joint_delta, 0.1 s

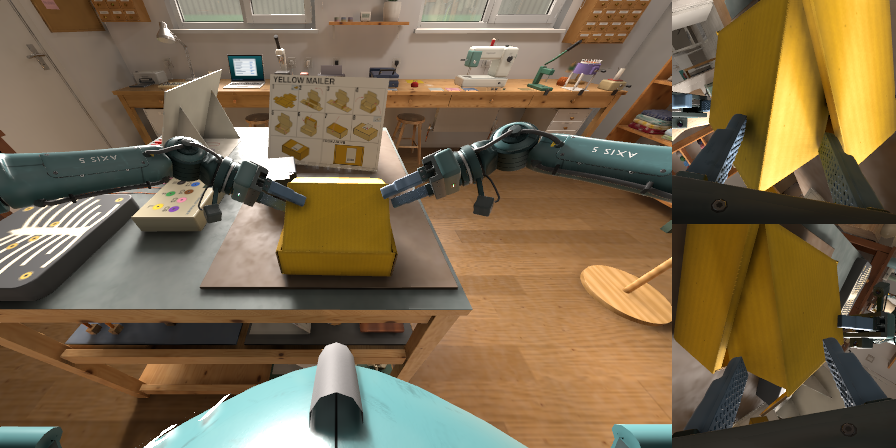R joints 104 56 -107 98 -30 48 166, 487 -116 147, 6 85 -52, -54 47 70, 67. L joints 101 50 -110 95 -26 45 162, 498 91 120, 4 -86 -52, 53 46 -71, 64. Torso joints 255. Base. Head 0 42. Camera 112 0 410, 74 0 -67, 0 -100 0

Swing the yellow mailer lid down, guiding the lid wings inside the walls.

R514472524446488558441500 L483495496495498495489501 B500500500
